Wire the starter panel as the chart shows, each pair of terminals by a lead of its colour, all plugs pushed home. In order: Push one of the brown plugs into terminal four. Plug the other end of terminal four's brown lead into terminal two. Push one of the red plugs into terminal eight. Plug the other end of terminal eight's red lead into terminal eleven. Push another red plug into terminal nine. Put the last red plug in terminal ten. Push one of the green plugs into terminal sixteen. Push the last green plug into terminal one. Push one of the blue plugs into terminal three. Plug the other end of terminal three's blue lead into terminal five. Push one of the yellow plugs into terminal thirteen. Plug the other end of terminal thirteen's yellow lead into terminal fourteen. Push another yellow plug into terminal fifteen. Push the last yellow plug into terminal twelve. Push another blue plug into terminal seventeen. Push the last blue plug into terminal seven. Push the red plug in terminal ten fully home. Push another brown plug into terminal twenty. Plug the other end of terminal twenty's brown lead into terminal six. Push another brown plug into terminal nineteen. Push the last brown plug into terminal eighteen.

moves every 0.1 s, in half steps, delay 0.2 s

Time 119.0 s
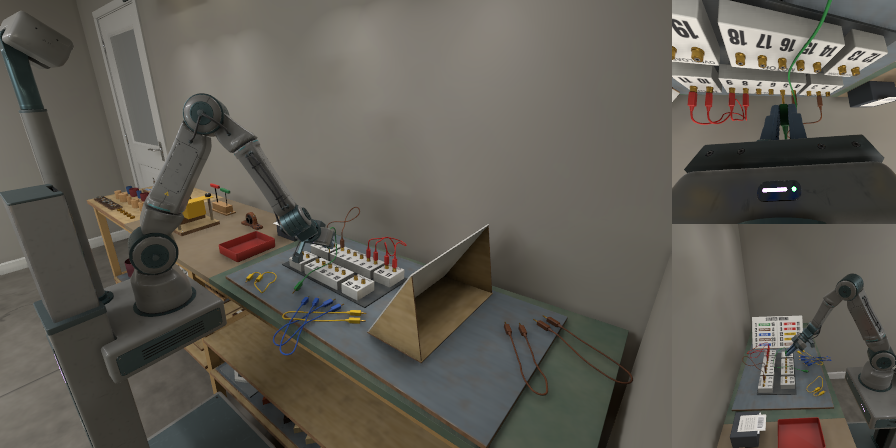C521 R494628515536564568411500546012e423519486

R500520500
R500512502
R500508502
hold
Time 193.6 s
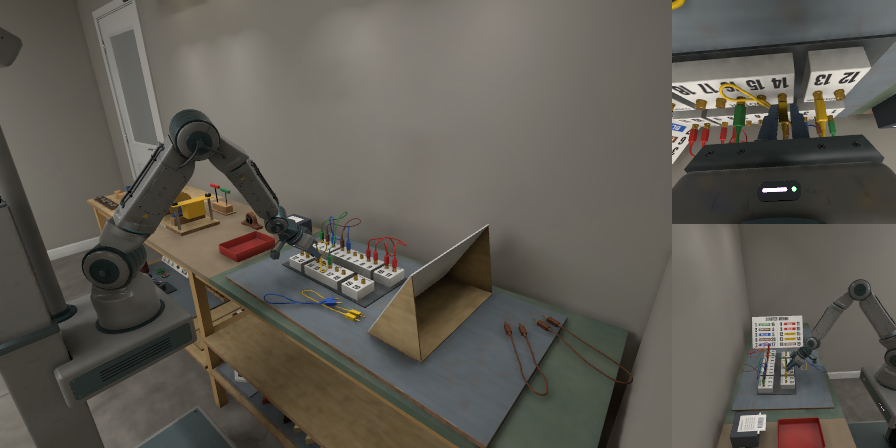C521 R482639527547575546430500571017e421526458

R476434472495496503500
R476412470486488507500
R485412476477480511500
R493420478472476512500
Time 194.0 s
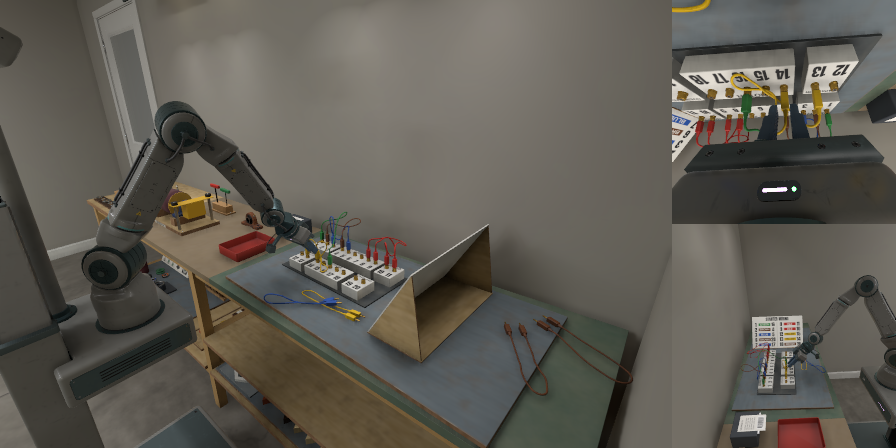C521 R479628522544578544427502568017e410518455

R496430474471474511500
R499450471471474509500
R504470468473474510500
R505488464473474510500
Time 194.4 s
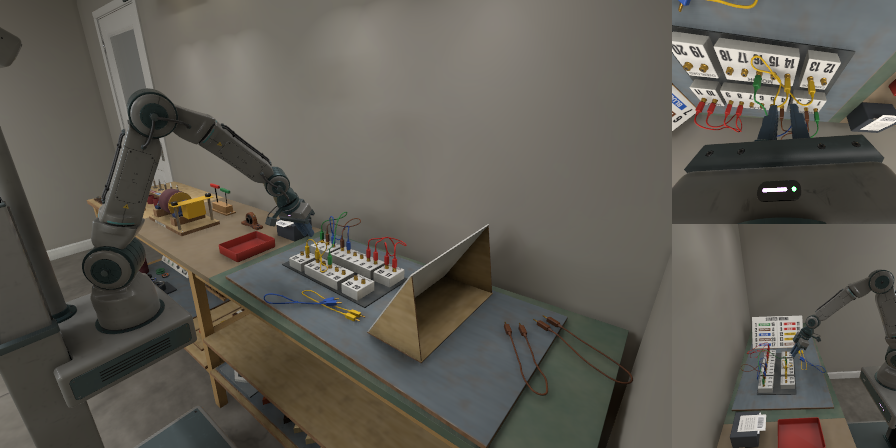C521 R478613517530589534415508553017e398512458

R507498461473472510500
R509506463473472510500
R511512462473472508500
R512516460473472508500
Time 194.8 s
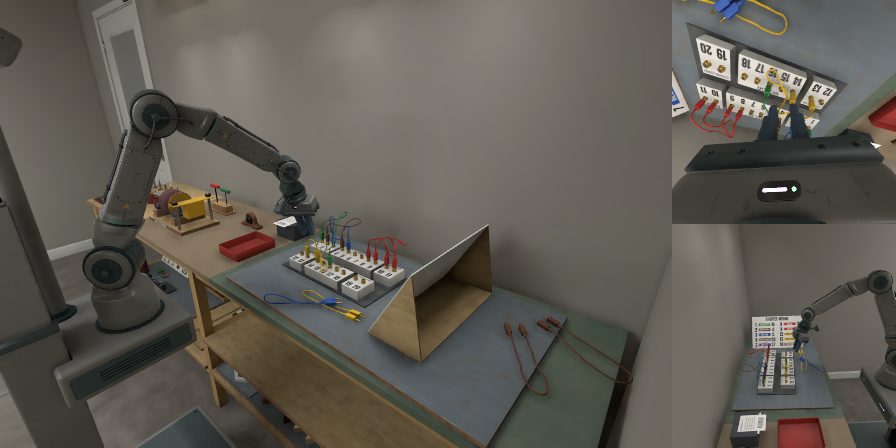C521 R479612509518596520406511533017e402514458

R510520457472474506500
R512524458472474506500
R514524458472472504500
R515528456470472503500
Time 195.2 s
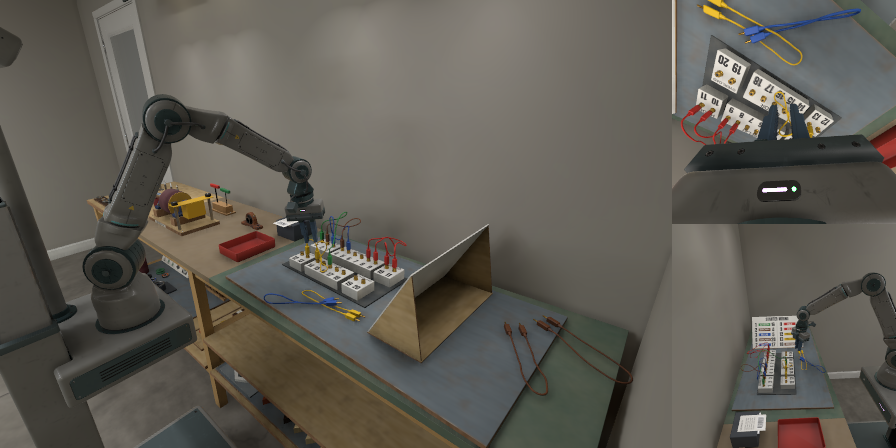C521 R481616500511599503401511511017e407517460

R517528457471472501500
R517530457471472499500
R517528457471472499500
R517530457472474497500
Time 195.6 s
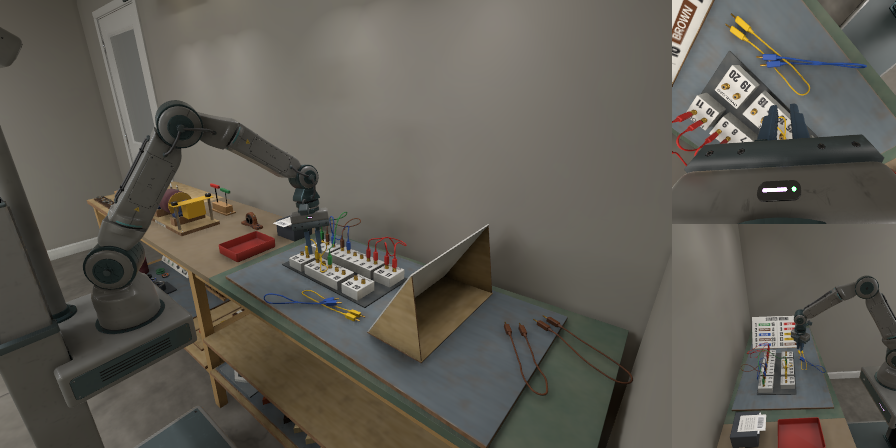C521 R485622491511598484401509488017e412520463

R518530459472472495500
R520530460472472495500
R521528462473472493500
R522530460473472492500
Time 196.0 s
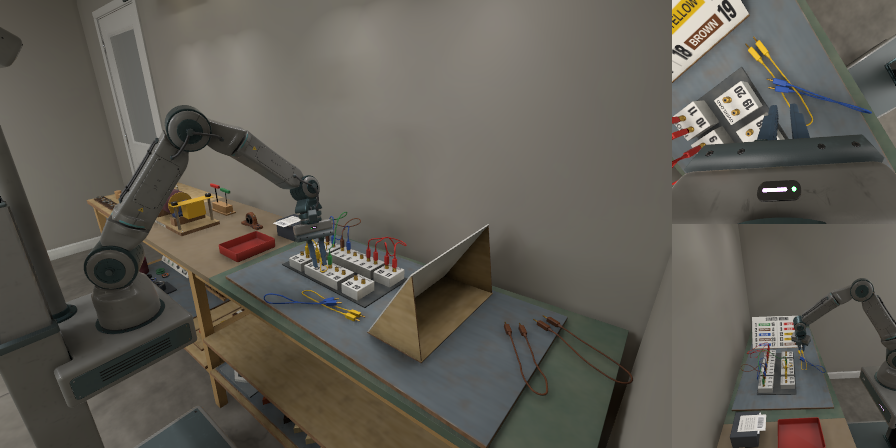C521 R489629482518593468406507466017e415523467

R521532462473472492500
R521532462474472490500
R521532464474472488500
R521532464477472486500
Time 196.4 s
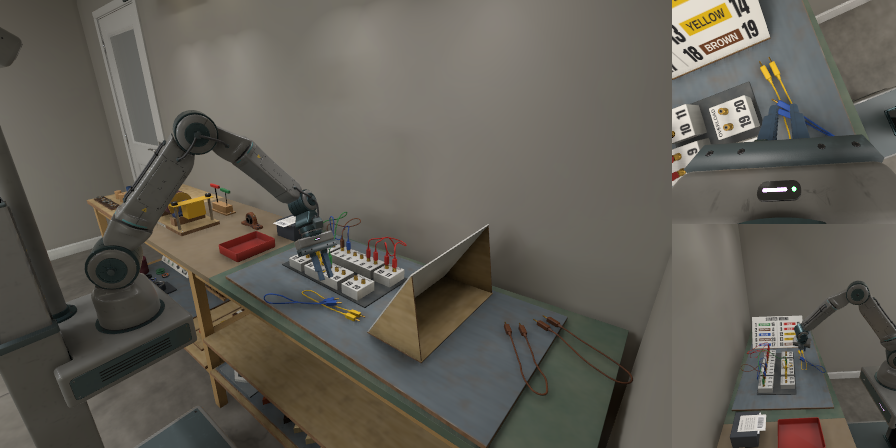C521 R494636474532583455415504447017e417526472

R522532466477472486500
R524532469477474484500e507526549
R521528472481476485500e507528549
R518522478484480488500e506524536
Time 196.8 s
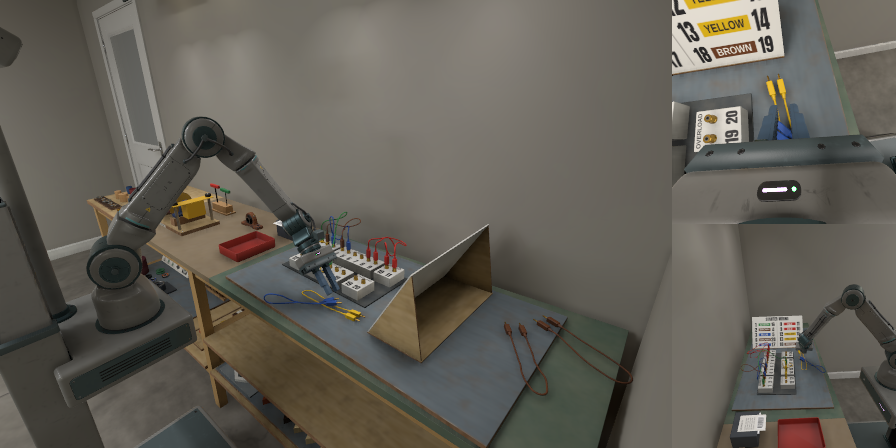C521 R499643467550571450428502430017e419531480

R512518482488486489500
R509512490494490492500
R505506495497494495500
R503504497497496497500
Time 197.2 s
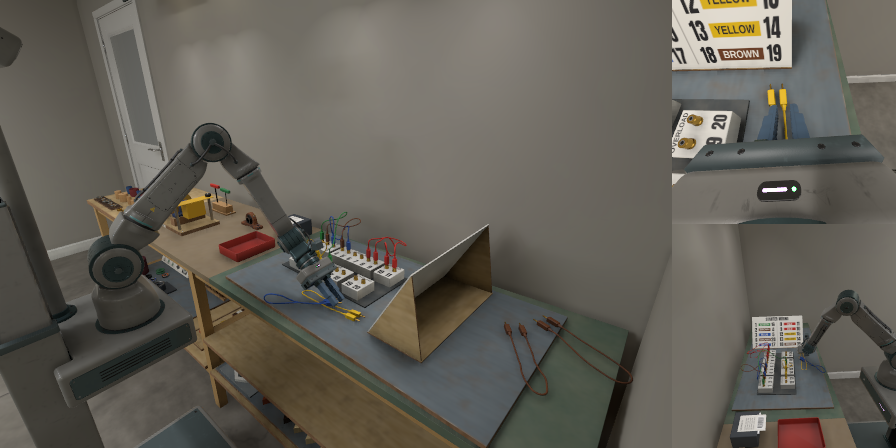C521 R502647463561562451437500423017e420535486

R500504498
hold
R500500498
hold
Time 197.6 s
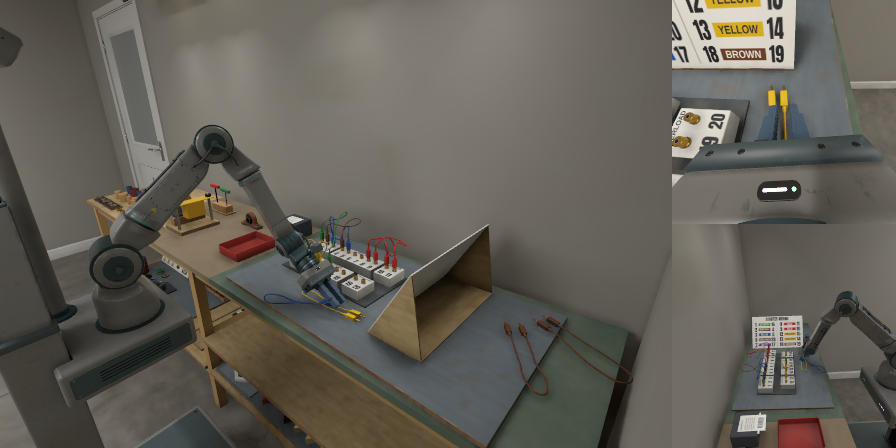C521 R502648463562561451438500421017e420536486

hold
hold
R520512486500504500500
R538526472500506500500
R540530469500506500500
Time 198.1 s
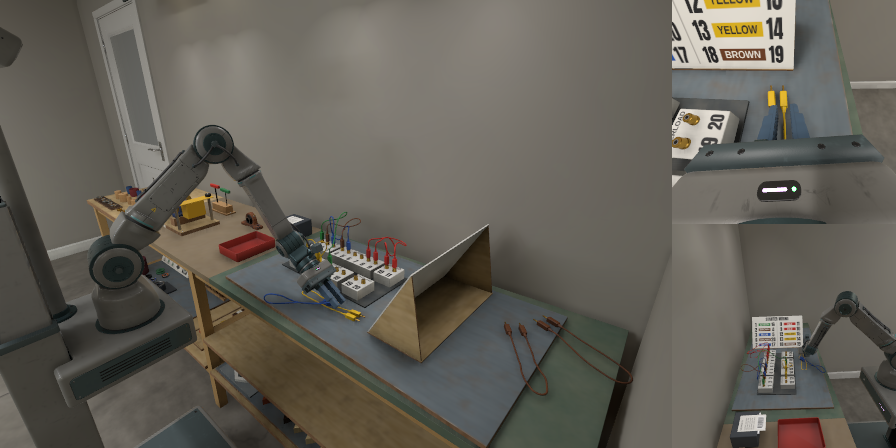C521 R502648462562561451438500422017e422537486

R528522476
R516520483
hold
hold
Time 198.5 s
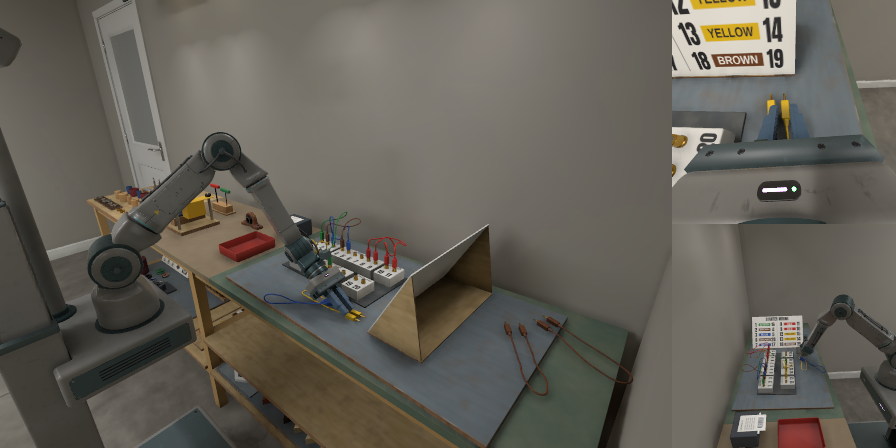C521 R508651458561560449436501423016e426541486

R514520485
R514516483
R514508483
R514502483498502501528
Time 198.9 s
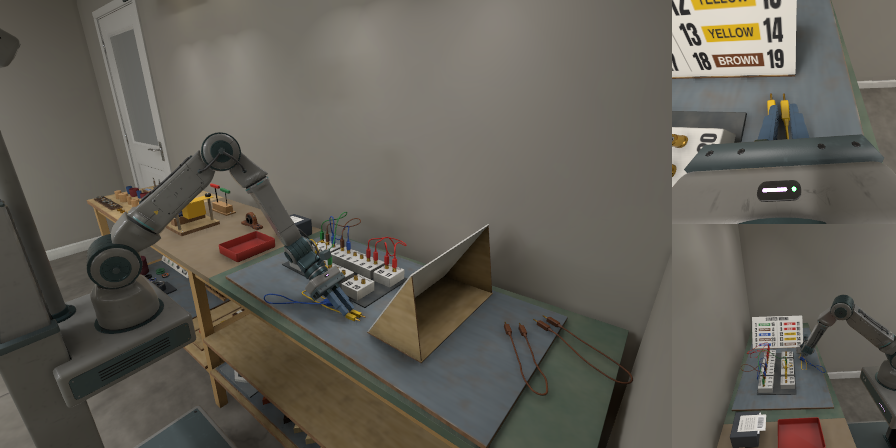C521 R508651458562560450436501423016e426541486

R509502488
R502502499
R498502508
R498502508
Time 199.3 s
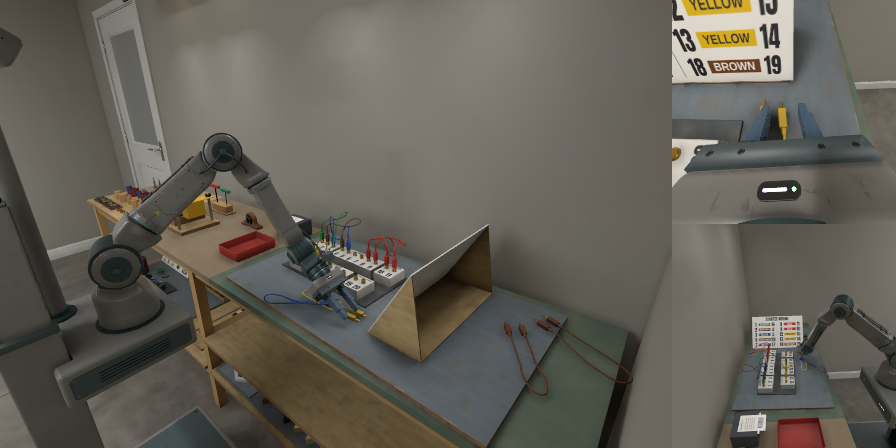C521 R510651455561561449435501424044e427541485

R498502508
R498498508
R498486508
R494472507500498502473
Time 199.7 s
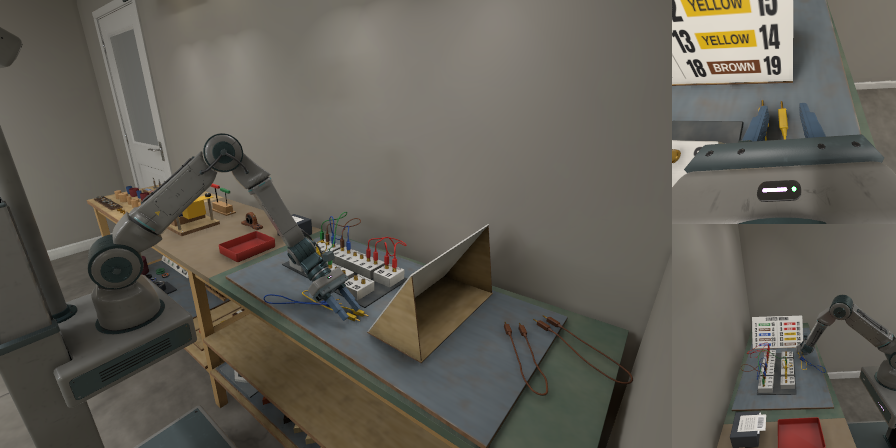C521 R510651456561560448435500424044e427541485

R490464506
R488468507500500500500
R493482504
R499496498
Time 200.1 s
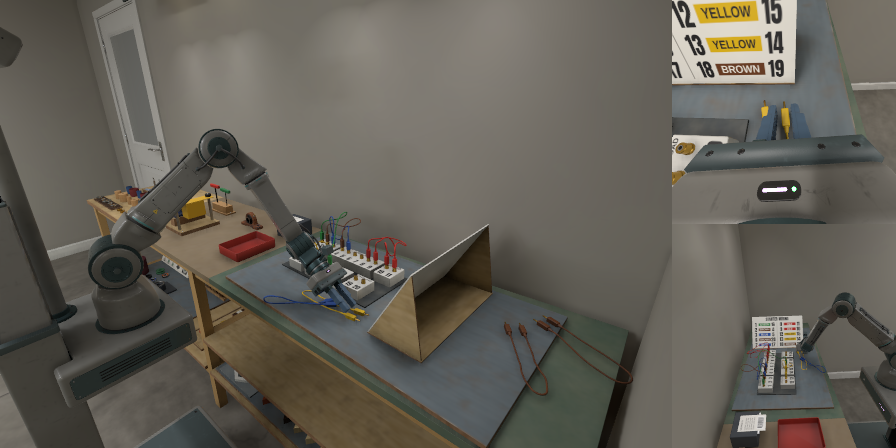C521 R509646458561561449436500423017e423536484

hold
hold
hold
R500526502500498500500
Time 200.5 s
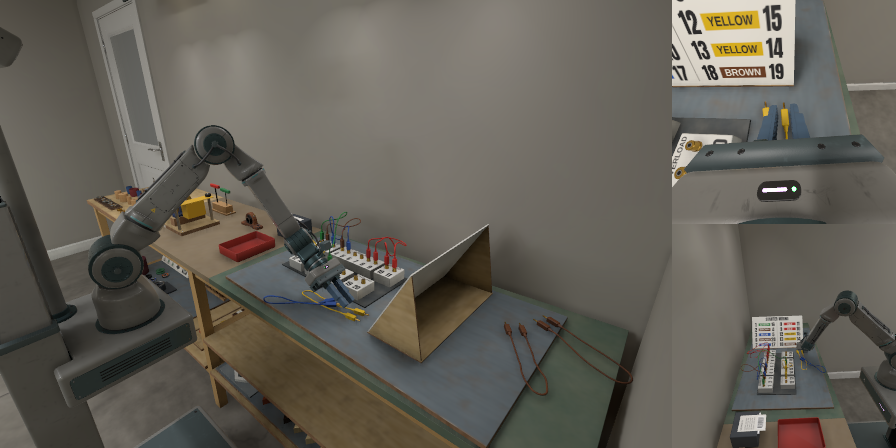C521 R508644458561560449436500423017e422536484

R500548500500496500500
R508548494
R513532489
R511520490
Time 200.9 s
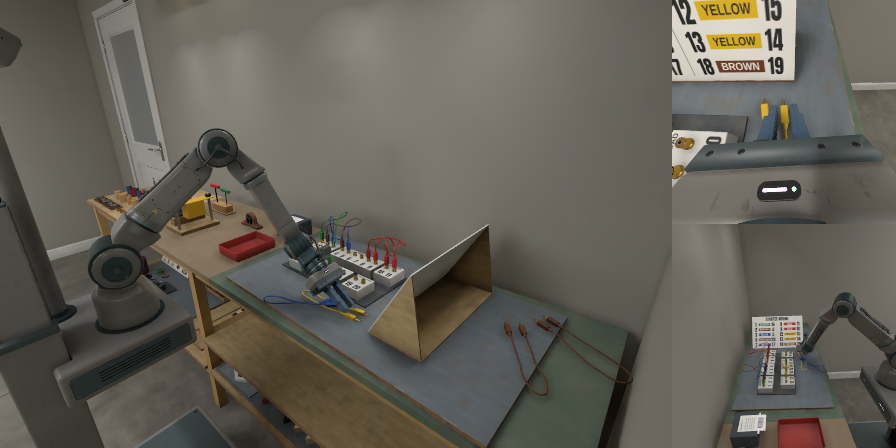C521 R508651458562561450437500422017e426541486

R505514497
hold
hold
R500504500502498500483
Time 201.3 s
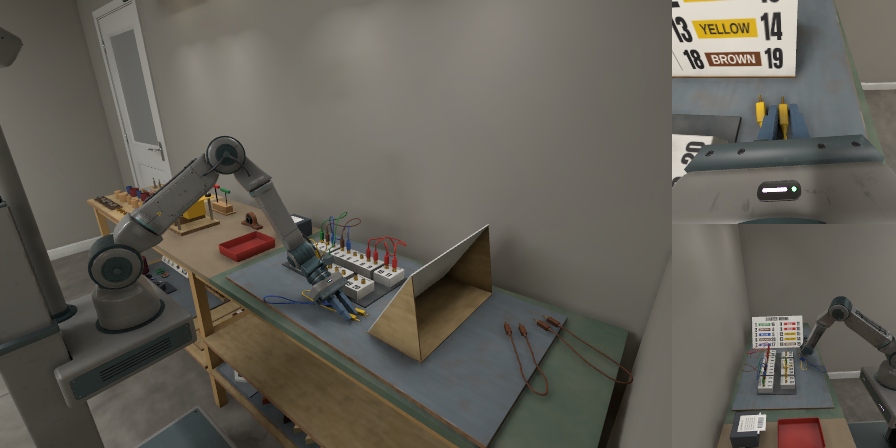C521 R510654456562560450437500422017e428544486

hold
R498504500500500502500
hold
hold
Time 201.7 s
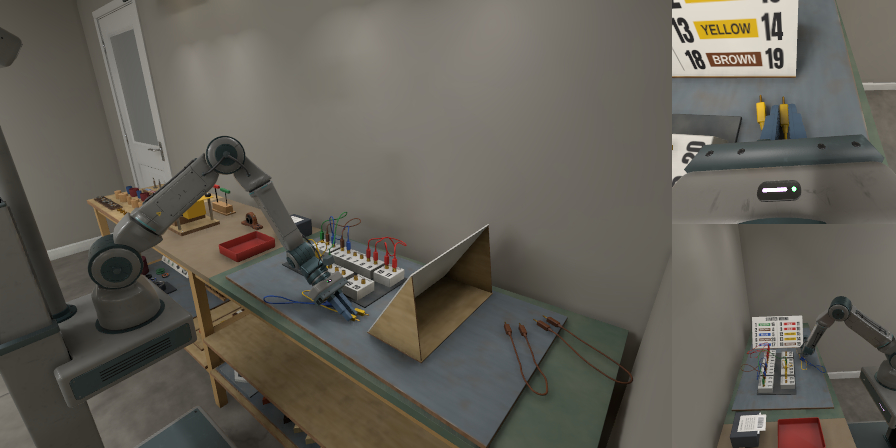C521 R510654456563560450437501422012e428543486

hold
R498470501501500502500
R496434501503502503500
R491404502507506506500
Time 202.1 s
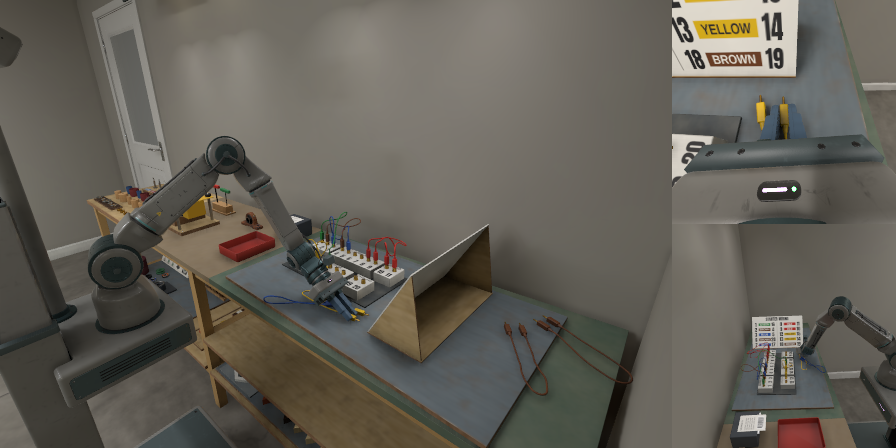C521 R510654456562560450437500422012e427542485

R487398501508510508500
R487392503512512511500
R485390503514512512500
R483390504514512512500
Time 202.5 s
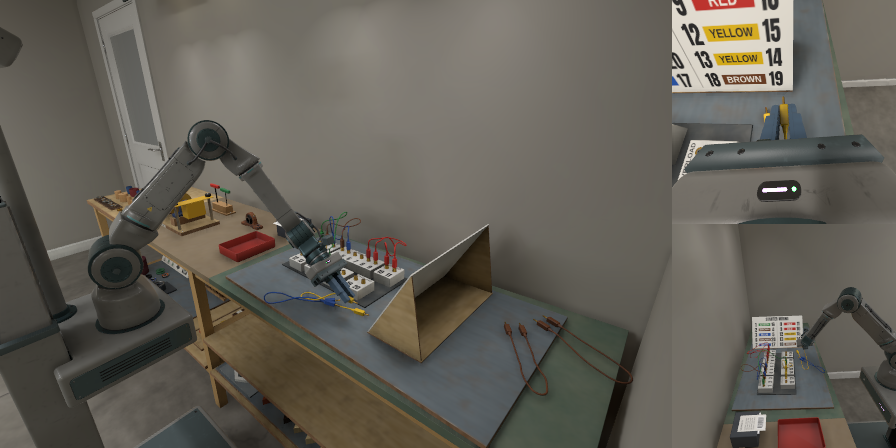C521 R508634457557566450434501425012e416527476

R485390505514512512500
R484390506514514512500
R485390505514514512500
R484392506516514510500
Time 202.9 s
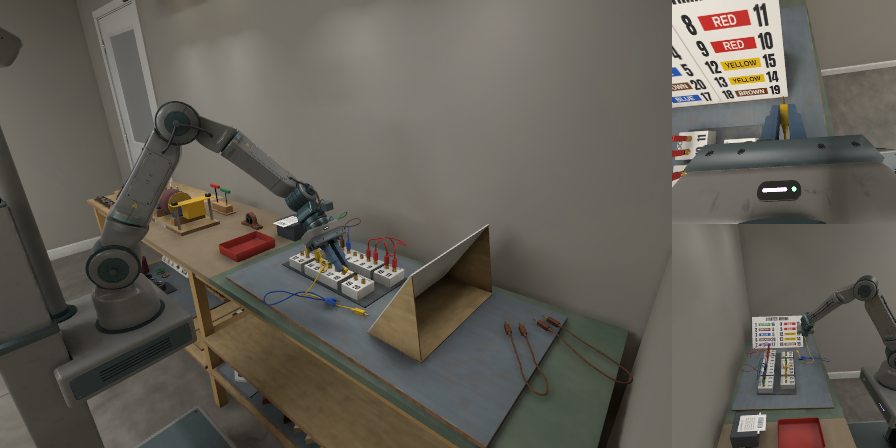C521 R505610457547575453427503432012e405517464

R484390506517514508500
R485388505517514508500
R484390506517512508500
R480392507517514508500
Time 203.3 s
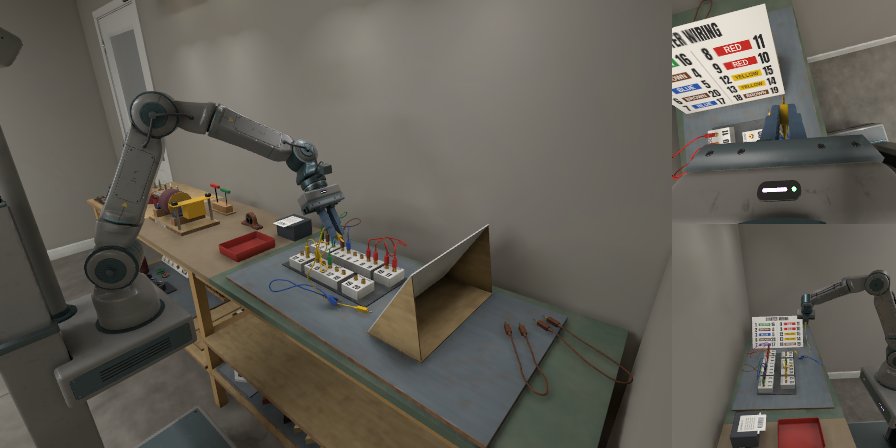C521 R501587459537583458420505440012e398512459

R472396516517516508500
R449416533518516510500
R427442548520518511500
R409472561520518511500
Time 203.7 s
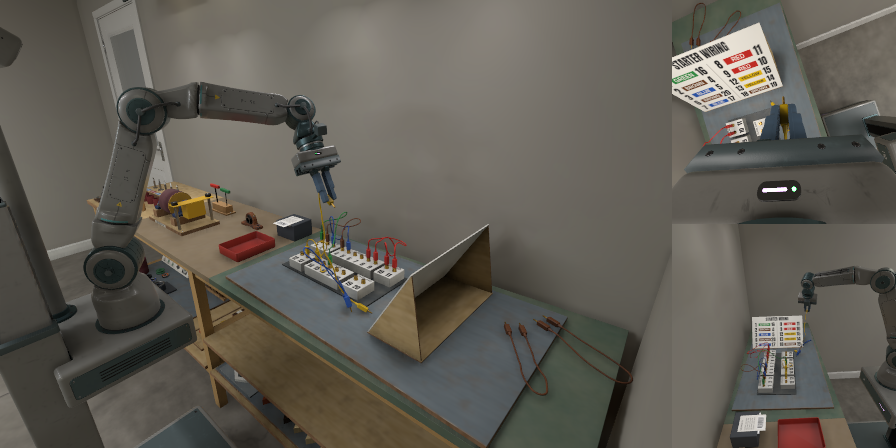C521 R496564461527590466414507449012e394510457

R404498565520516511500
R403510569518514510500
R401512569518514510500
R401512569518514510500
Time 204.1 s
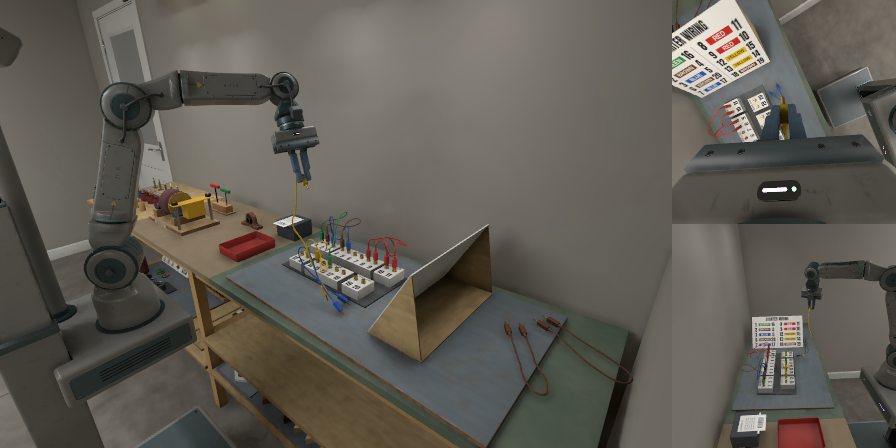C521 R477559474517596477408507461012e383507456

R403512569518514510500
R405510570519514509500
R403510569519514509500
R404510567521514507500
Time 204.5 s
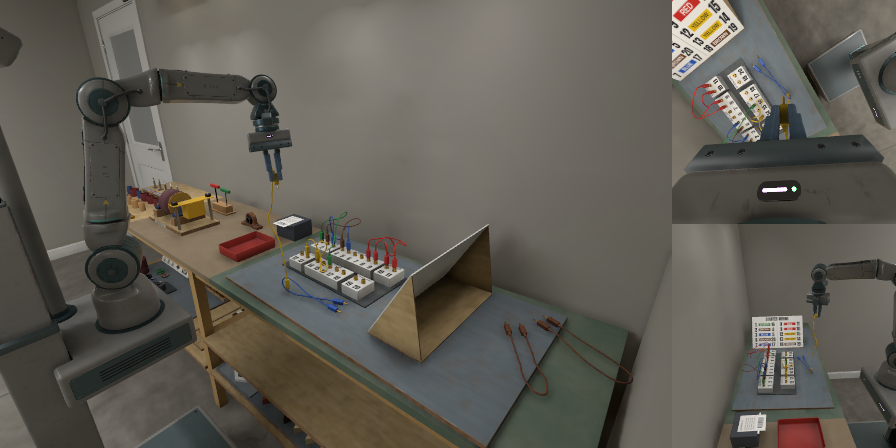C521 R456562489508599488404505471012e372505453

R408514568521514507500
R414530568523516508500
R429552563525518508500
R462580548525520506500
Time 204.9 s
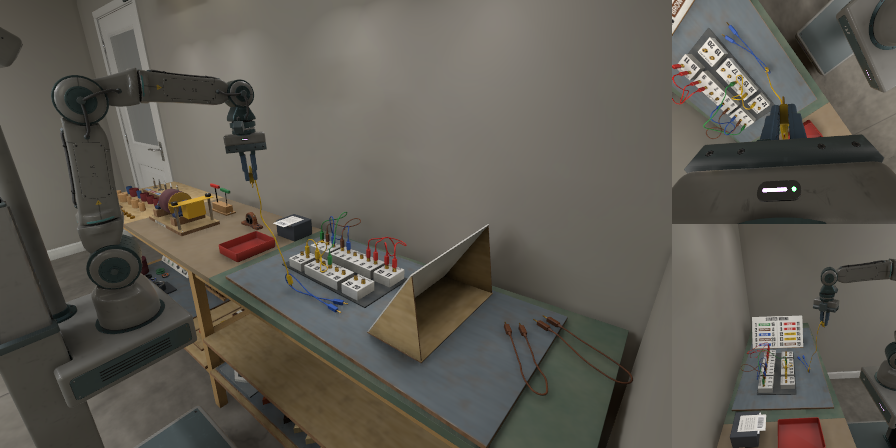C521 R436564504503600502402503482012e362504449

R494600532523520506500
R529604515524520504500
R554594505524522502500
R580570494525524500500
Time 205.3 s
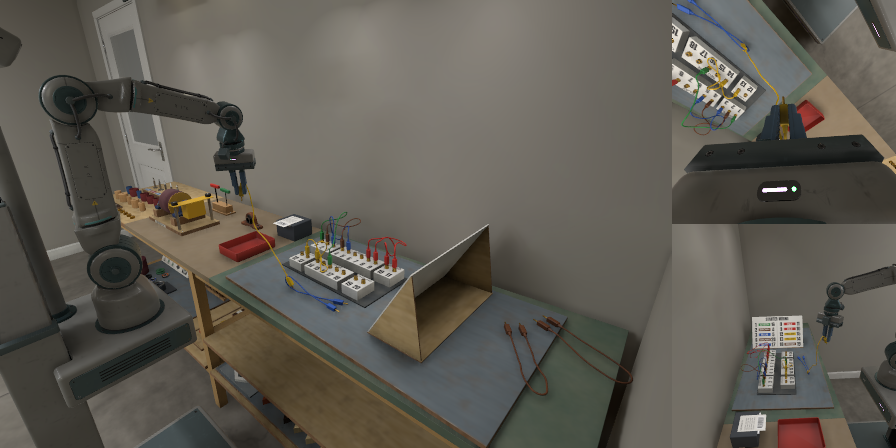C521 R429582513499598519400500496012e363504449

R599548489523524497500
R613530484521524497500
R615520482519524496500
R617518485520522494500
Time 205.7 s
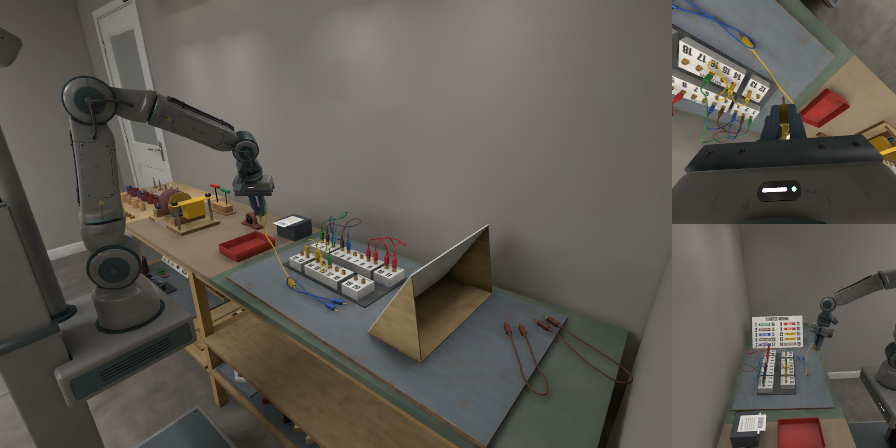C521 R447596512504593535401499514012e375505454

R615524493518522492500e577518506
R607540507518524492500e581524507
R595556523518524492500
R575572541514522491500
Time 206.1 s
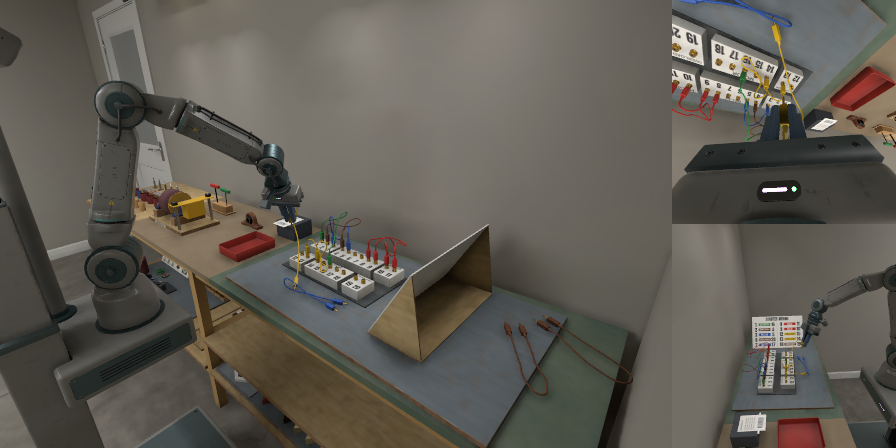C521 R471601510514587547405499530012e391509456

R558582549512518493500
R539590542510514494500
R524590528505508495500
R509574514502504499500
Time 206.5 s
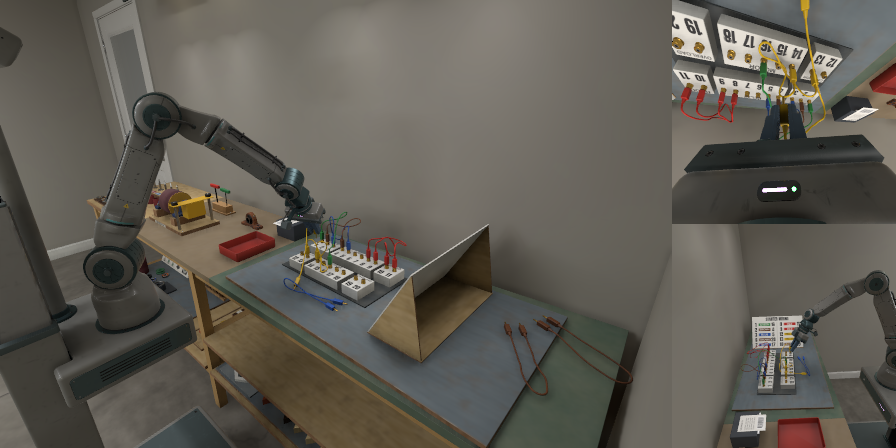C521 R486617518525581553410500544012e408517460

R501554506
R498534501
R498522501
R500514500
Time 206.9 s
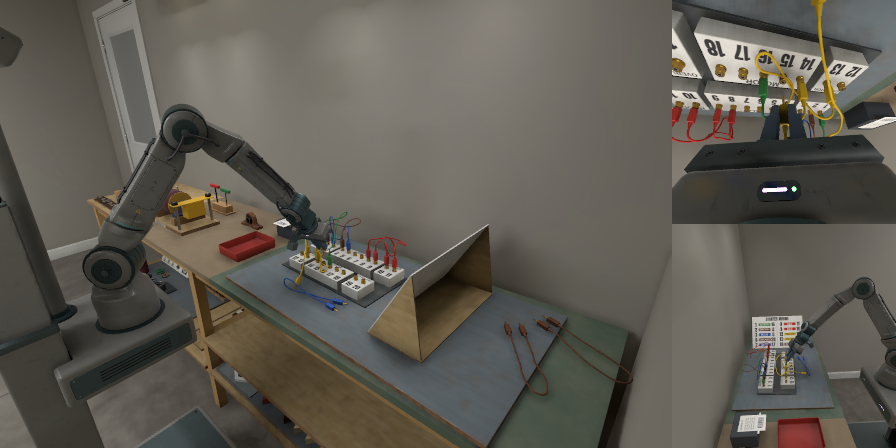C521 R488631521528580553412499547012e417523458

R500510502
R500506500
hold
R500500500
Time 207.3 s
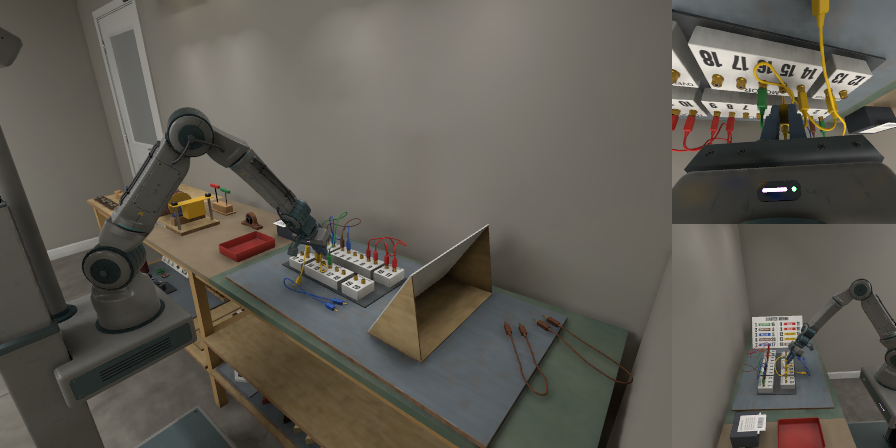C521 R488634521528580553412500547012e419524458

hold
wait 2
R500504500
R501508502
R502510500
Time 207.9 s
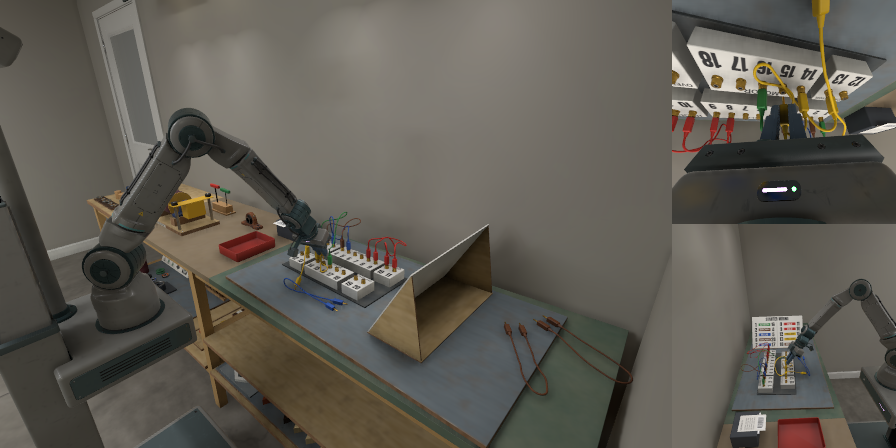C521 R488634521528580553412500547012e419524458

R500510500
R498512500
R500512500
R500508500
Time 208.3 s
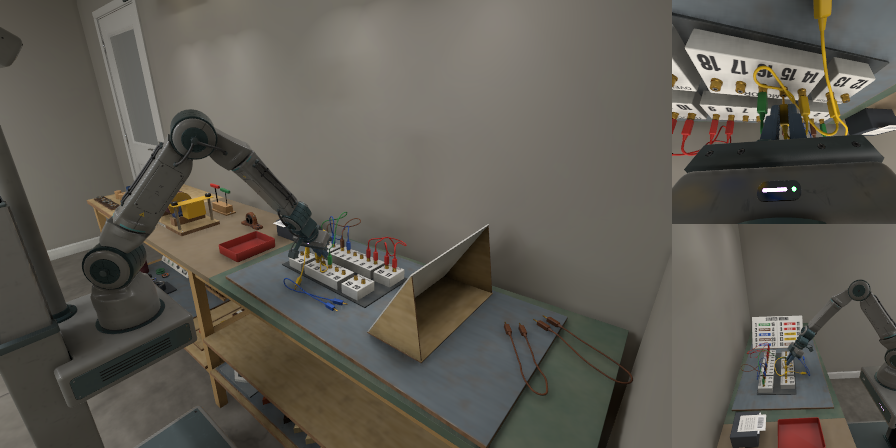C521 R488637521528580553412499547012e421526457

hold
hold
R500514500
R500522500
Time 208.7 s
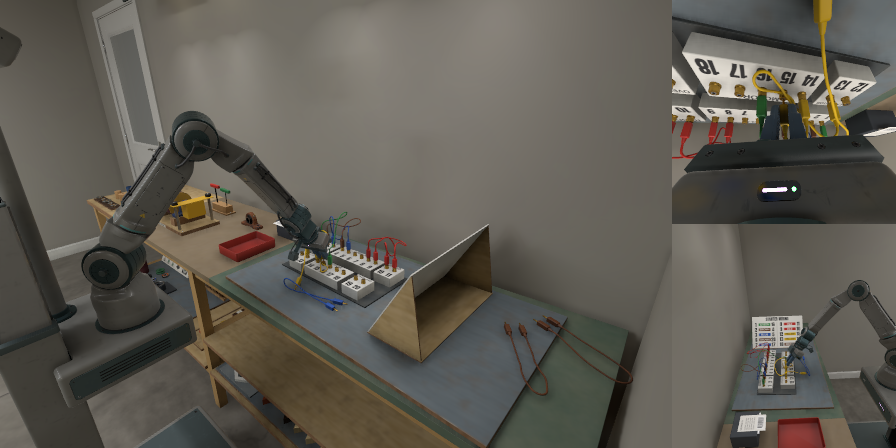C521 R488637521528580553412500547012e422526456

R500528500
R500528500
R500530500
R500528500498500501500
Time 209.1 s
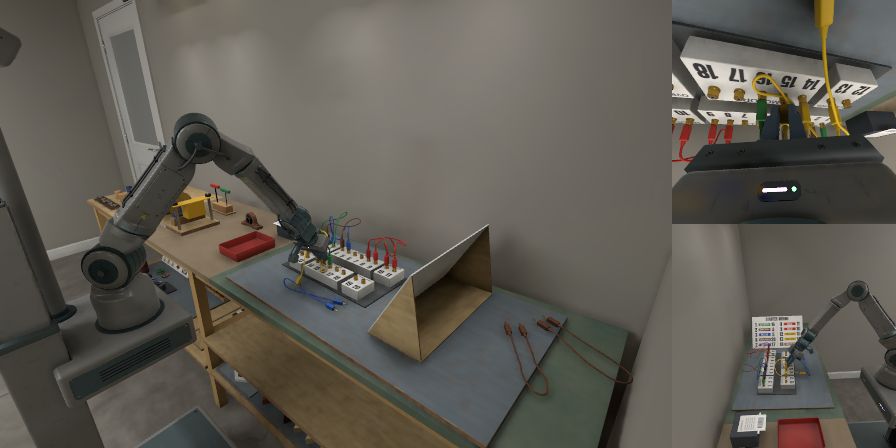C521 R488639521528579554412500547012e424528454

hold
R500522500
R500510500
R500498500
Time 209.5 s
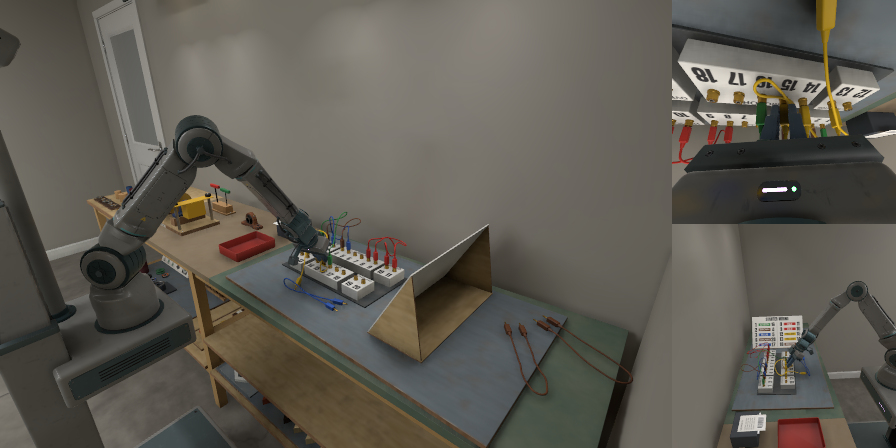C521 R488640521529579555412500547012e425529453

R500494500
hold
hold
hold
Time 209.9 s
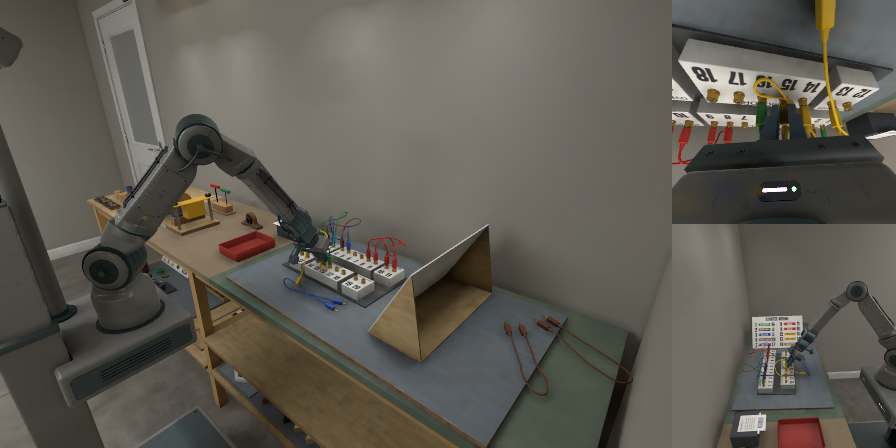C521 R488640521528580553412500547012e423528456

R500494500500500500510
R500494500500500500505
hold
hold
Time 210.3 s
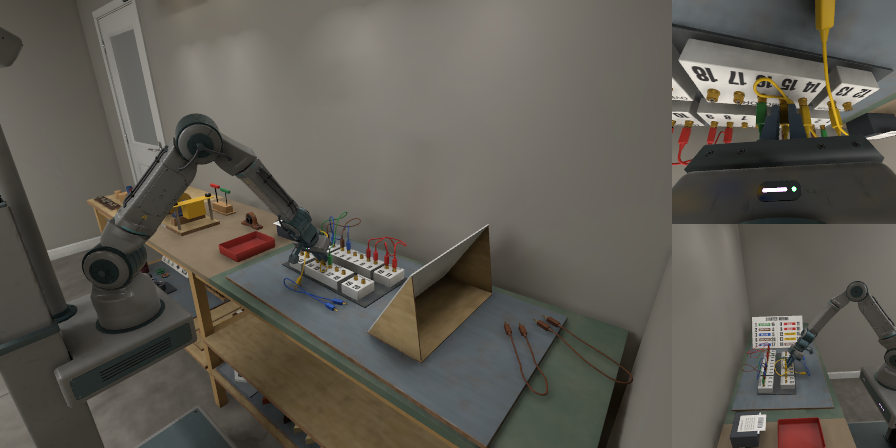C521 R489640521528580553411500547021e423527456

hold
hold
R490468483502500500500
R479436468503498503500
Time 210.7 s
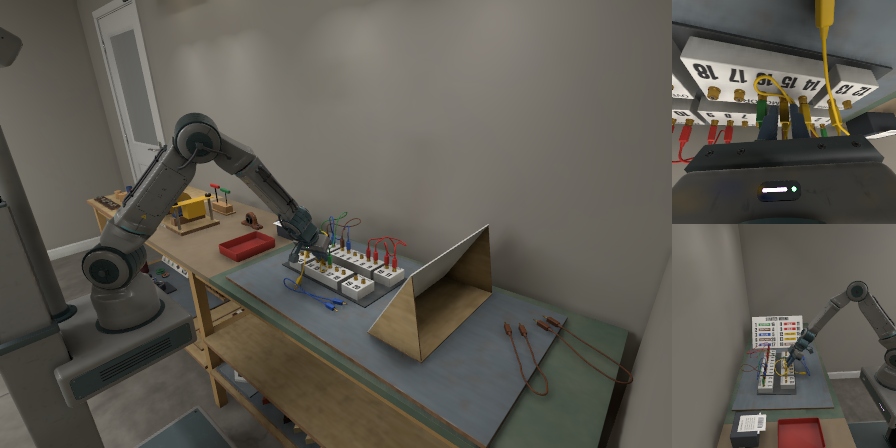C521 R488639521528580553412500547017e423527456

R464424461504492509500
R455440466502484517500
R457474473495478521500
R461504480485474521500
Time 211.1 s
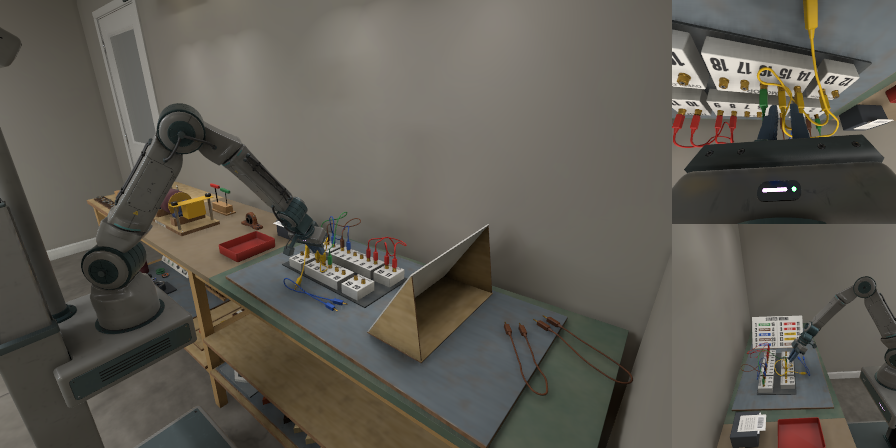C521 R483627515522580556410495543017e411519454

R469528484475476519500
R474536488470482515503
R478536489467488511500
R480534491463494508505
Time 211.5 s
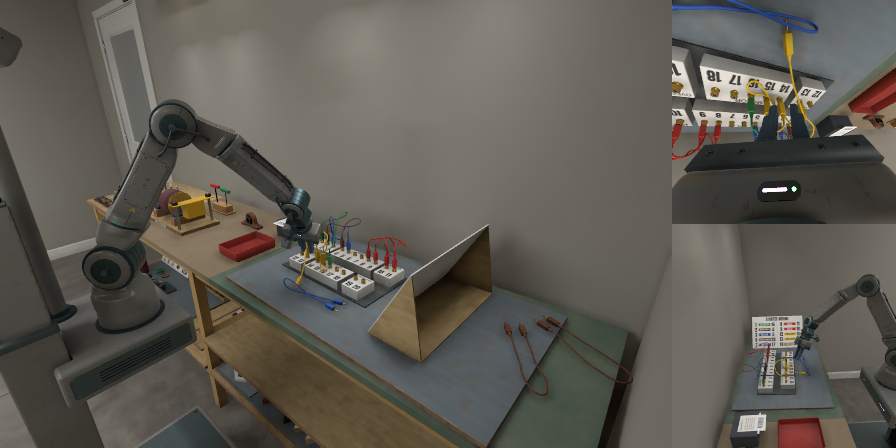C521 R475629510502588547405487529017e412520460

R481532491461498507500
R485530492460500505507
R487530493460500503500
R487530495461500501500
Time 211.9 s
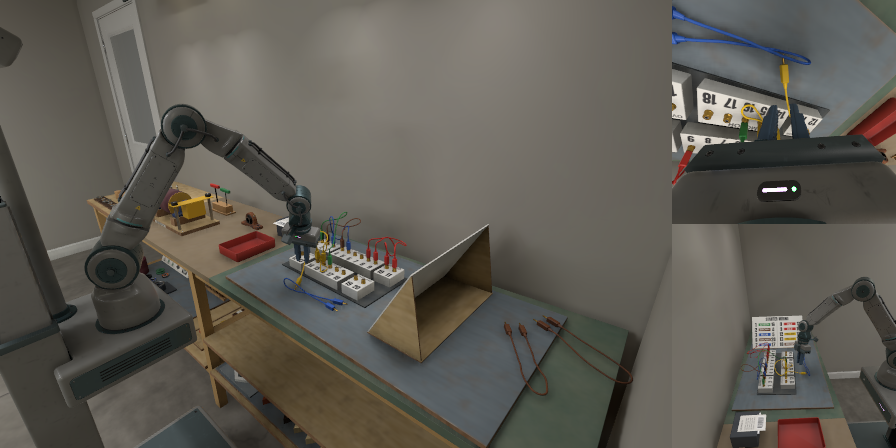C521 R471636508495597522405488528024e412522472

R489526495463502501500
R491522496467502502503
R493516494473502502500
R495512497482502500500
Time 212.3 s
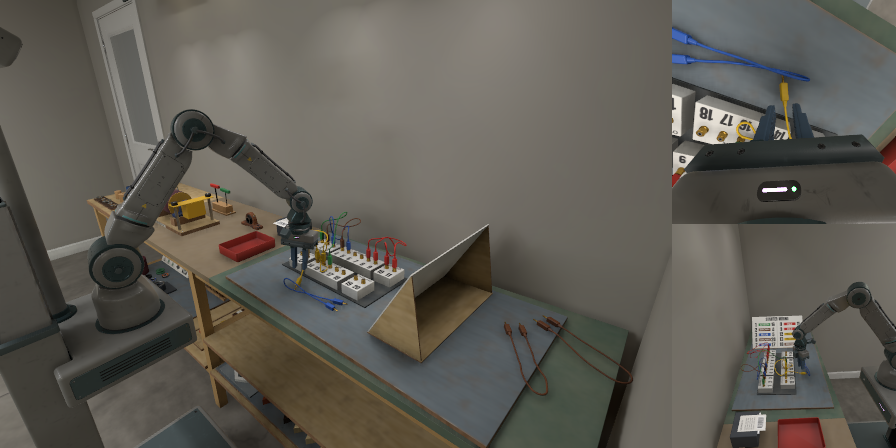C521 R469642507493600494405496531027e411527485

R496508499488500499500
R497506497492500500500
R498504500496500501500e496506516
R498500500498500501500
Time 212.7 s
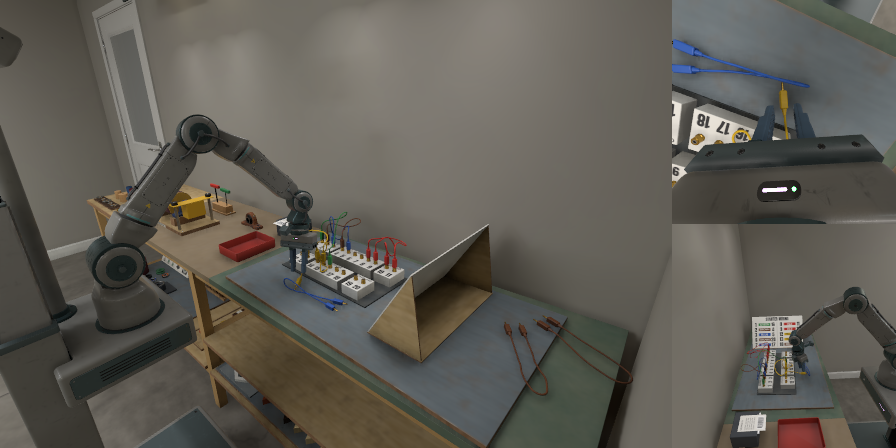C521 R468644507493598481405500532027e410530490

R500500500498500500500
R500502500498500500500
hold
R500500500
